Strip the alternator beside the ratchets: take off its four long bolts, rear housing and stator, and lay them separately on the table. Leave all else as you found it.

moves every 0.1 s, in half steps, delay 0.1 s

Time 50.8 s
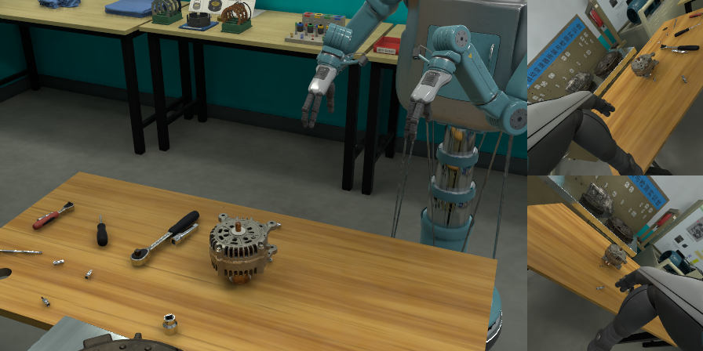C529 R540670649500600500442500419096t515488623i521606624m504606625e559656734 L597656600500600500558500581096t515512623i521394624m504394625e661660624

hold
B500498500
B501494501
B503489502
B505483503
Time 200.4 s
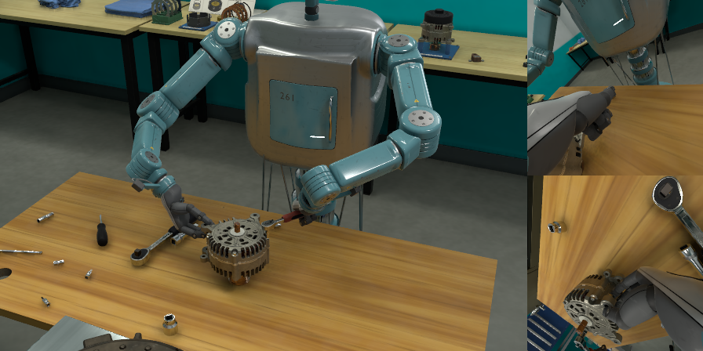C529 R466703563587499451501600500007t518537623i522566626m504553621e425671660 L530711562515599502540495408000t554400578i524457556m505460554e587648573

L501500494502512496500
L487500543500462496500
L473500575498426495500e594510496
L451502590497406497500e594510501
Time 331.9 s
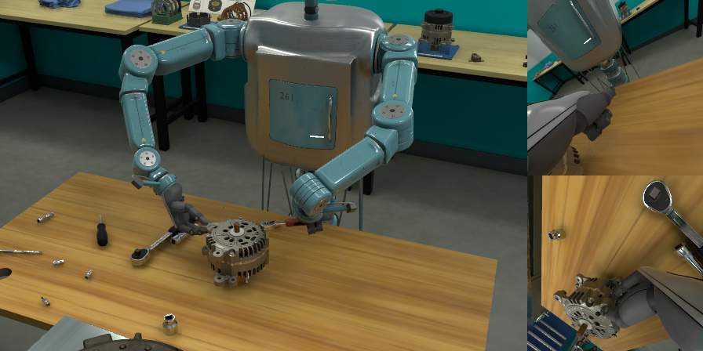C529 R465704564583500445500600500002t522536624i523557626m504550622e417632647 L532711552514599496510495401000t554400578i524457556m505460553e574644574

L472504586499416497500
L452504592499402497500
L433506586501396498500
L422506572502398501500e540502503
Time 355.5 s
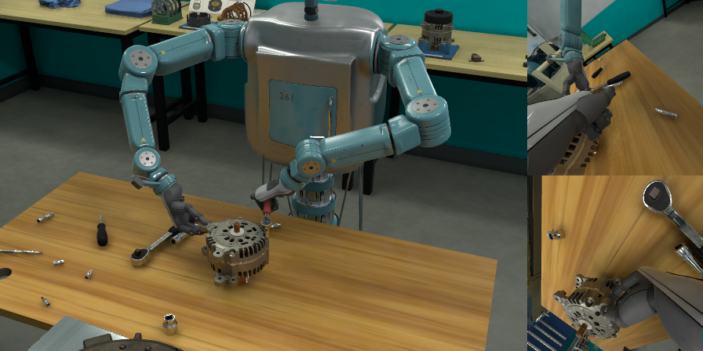C529 R465704564583500445500600500002t523536624i524556625m504549621e417633647 L508711580509599511598493480000t554400578i524456556m505460553e595641571

L585502442503598497500e486516502
L581502422505606498500e451504498
L565500409506608496500e416498497
L545500404504602495500e386494504
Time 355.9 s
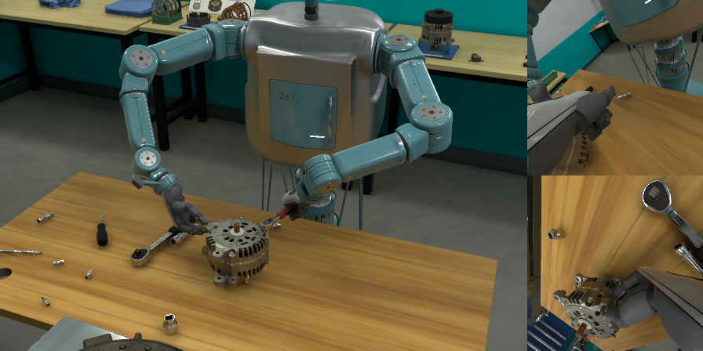C529 R465704564583500445500600500002t523536624i524556625m504549621e417633647 L526711569514599503564493423000t554400578i524456556m505460553e595645572

L525500415504586495500e373494513
L511500441504558495500e396496517
L500502496502506496500e481500503
L489502548500456496500e561504490
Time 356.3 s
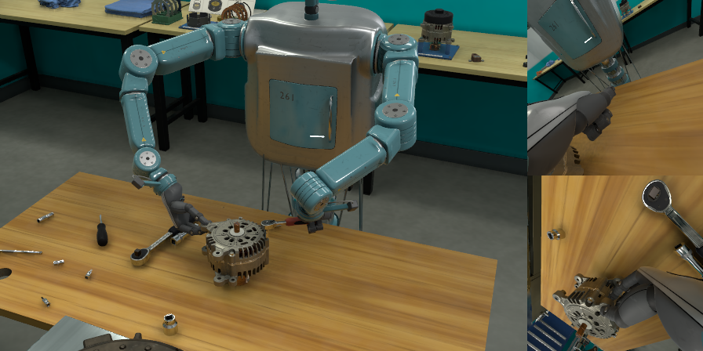C529 R465704564583500445500600500002t523536624i524556625m504549621e417633647 L532711552514599495510494401000t554400578i524457556m505460553e574644573

L474504583501420498500e599508490
L454504593501402498500e596508497
L436504588503396499500e572506502
L421504574503396499500
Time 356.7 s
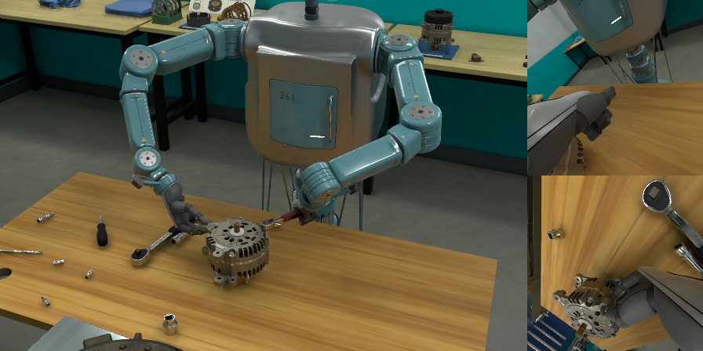C529 R465704564583500445500600500002t523536624i524556625m504549621e417633647 L527711566515599501555492417000t554400578i524457556m505460553e592645572

L416504554503404499500
L416506537502412501500
L422506522502422501500
L430506510502432501500e459486495
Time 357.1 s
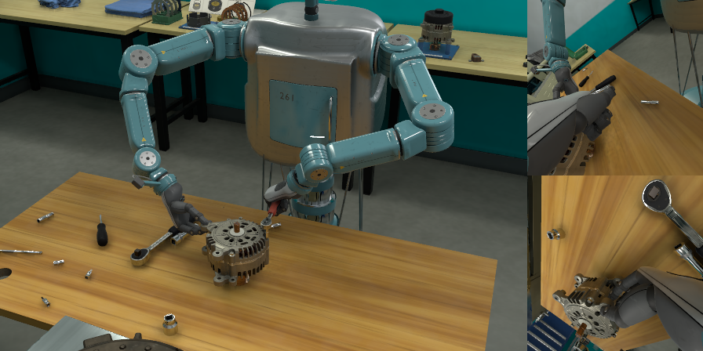C529 R465704564583500445500600500002t523536624i524556625m504549621e417633647 L510711579510599510596493472000t554400578i524457556m505460553e596644572

L475504502503476499500e481490498
Rt501529487i496480491 L531504494503530499500e513502501
L571506484501566498500e533514504
Rt503529486m500501501 L582504473503580499500e529530509
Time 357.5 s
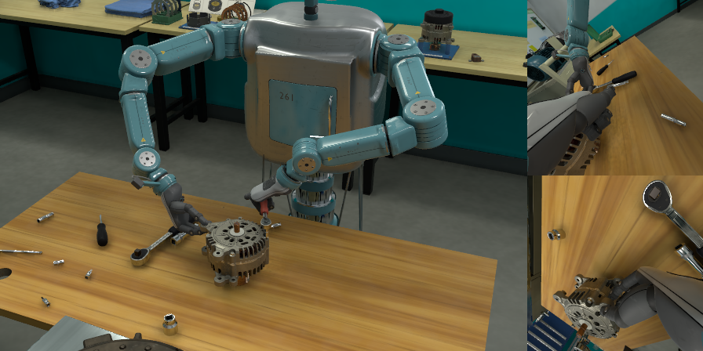C529 R465704564583500445500600500002t523536624i523556625m504549621e417633647 L505711581508599512599493490000t554400578i524457556m505460553e594642571

L586504460503590497500e509530509
L586504440503600497500e479516502
L579504422503606497500e444502497
L563504408504606495500e409494497
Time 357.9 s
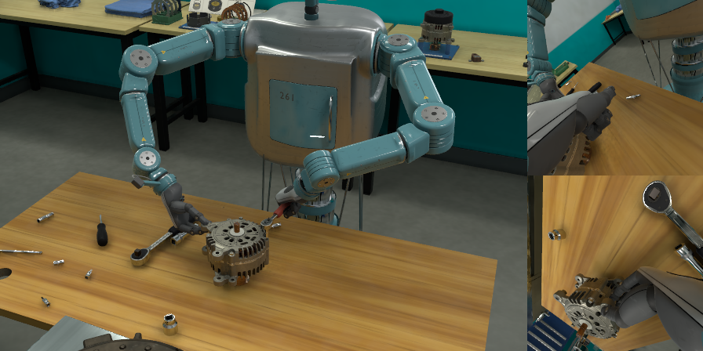C529 R465704564583500445499600500002t522536624i521556625m504549622e417633647 L522710572514599505575493434000t554400578i524457556m505460553e597646573

L544504406504600495500e382492504
L525504415504586495500e371494514
L510502454504548495500
L499504508502494496500
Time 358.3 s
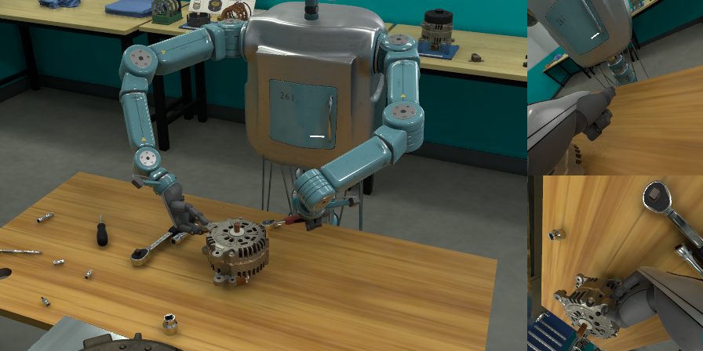C529 R465704564583500445499600500002t522536624i521556625m504549622e417632647 L532710554514599496515494401000t554400578i524457556m505460553e577644573

L489506554499448497500
L470506585499416497500e603510491
L452506592501402498500e593508498
L435506587501396498500e568506504
